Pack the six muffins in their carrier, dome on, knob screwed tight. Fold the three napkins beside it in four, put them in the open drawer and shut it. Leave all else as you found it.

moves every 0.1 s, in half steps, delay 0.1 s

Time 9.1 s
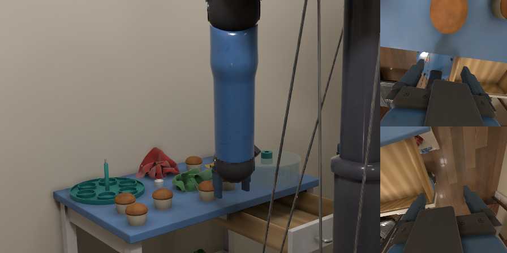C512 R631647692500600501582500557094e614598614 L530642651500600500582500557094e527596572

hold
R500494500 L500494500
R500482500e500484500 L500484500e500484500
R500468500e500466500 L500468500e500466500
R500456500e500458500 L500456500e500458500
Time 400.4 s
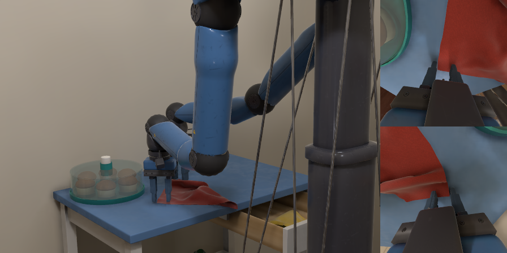C512 R490650719501600500417501555034e555575677 L477650666501600500599499488034e512598594

R498506501 L500506500
R498508501 L500506500
R498506501 L500506500
R500504500 L500506500
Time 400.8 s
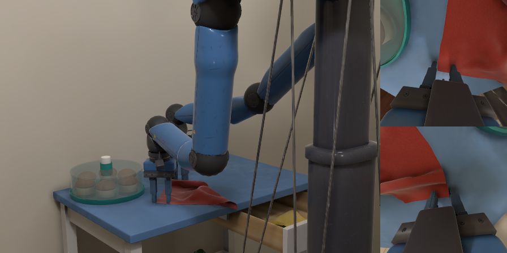C512 R489652719501600500417501555034e554574678 L477652666501600500599499488034e512598594

R500504500
hold
L499504498
hold
hold
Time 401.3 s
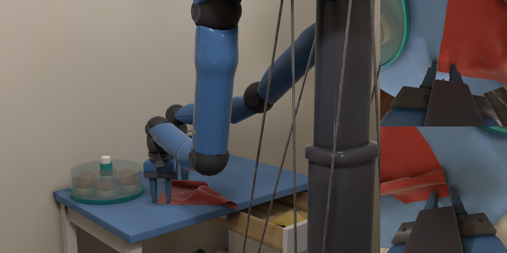C512 R489652719501600500417501555034e554573678 L477652666501600500599499488034e512597595

R500504500500500500497 L500504500500500500497
hold
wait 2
R500504500500500500497 L499504498498500501497
hold
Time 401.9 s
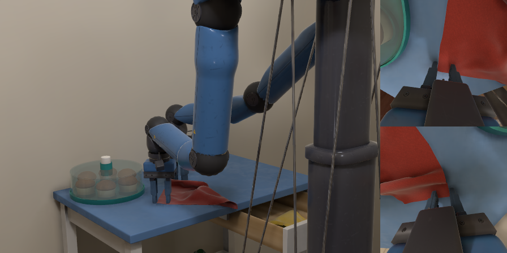C512 R489652719501600500417501555028e554573678 L477652666501600500599499488028e512597595

R500504500500500500497 L500504500500500500497
hold
R500504500500500500497 L499504498500500500497
hold
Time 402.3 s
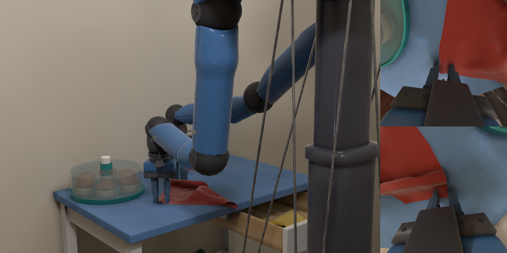C512 R489652719501600500417501555022e554573678 L477652666501600500599499488022e512597595

R500504500500500500497 L500504500500500500497
hold
R500504500500500500497 L499504498498500501497
hold
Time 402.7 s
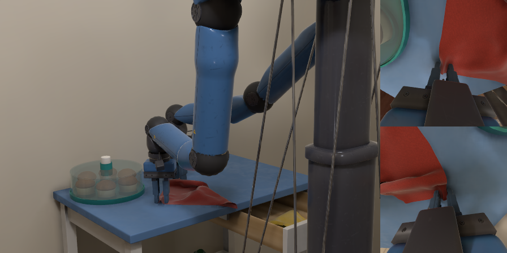C512 R489652719501600500417501555016e554573678 L477652666501600500599499488016e512597595

R500504500500500500497 L498504501500500500497
hold
R500504500500500500497 L499504498500500500497
hold
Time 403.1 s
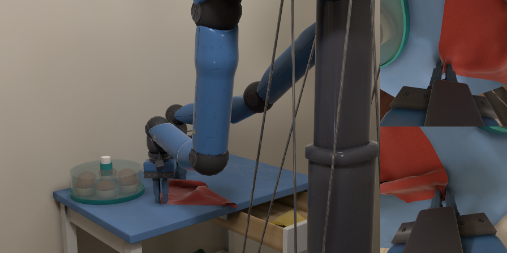C512 R489652719501600500417501555014e554573678 L477652666501600500599499488014e512597595

R500504500500500500497 L500504500500500500497
hold
L499504498500500500497
hold
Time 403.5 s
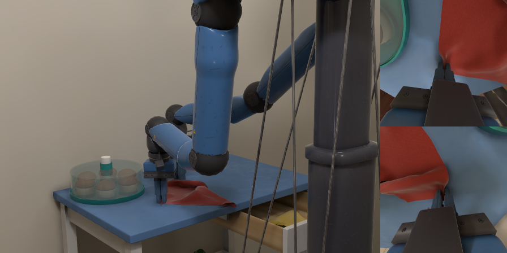C512 R489652719501600499417501555009e554573678 L477652666501600500599499488002e512597595

L500504500
hold
hold
R504488502501496502500 L500492500500502500508
R510470502501494502500 L501478502501506502500
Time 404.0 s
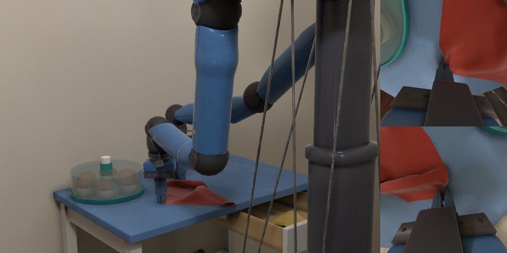C512 R490651719501600500416501554009e555574677 L477651666501600500599499487002e512598595

R518454503501492502500 L503464503500508503500
R527446500501492502500 L505456503498508501500
R537450497504498505500 L508456506503512503500
R544456496509504508500 L509456508505516506500
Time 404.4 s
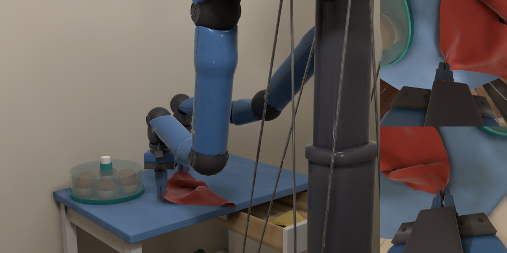C512 R495640719498600502414498551009e562581674 L478643667499600501598501480002e512597595

R549460495509508508500 L511458506507518508500
R550462496509508508500 L514458507509518508500
R550464496511508506500 L517460507511520509500
R550464494511508506500 L516460510511520509500
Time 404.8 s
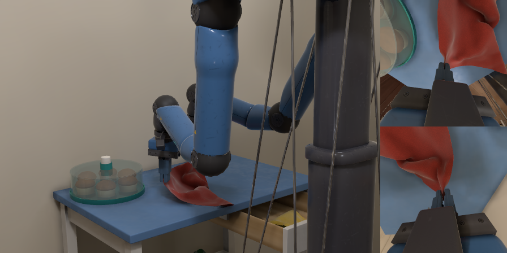C512 R506631718492599510417488555009e574589667 L481633668493599508594509466002e514598593

R550462494511508509500 L516460510511520509500
R550464494511508509500 L517462507509520511500
R552466489509508508500 L518462503509520511500
R551468485509510508500 L521464500509520511500
